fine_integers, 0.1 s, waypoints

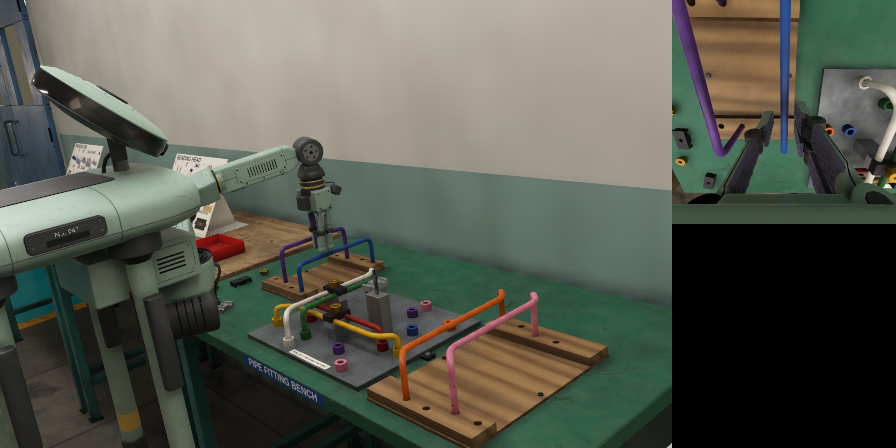R 711 197 127, 0 0 -100, 0 -100 0, 26. Base. Camera -290 -1213 652, 58 77 -27, 77 -62 -13
71109,19674,12731,31390,-24,-1,2629,0,0,0

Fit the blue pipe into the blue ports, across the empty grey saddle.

71099,19692,12510,31413,-81,35,2629,19,26,-2
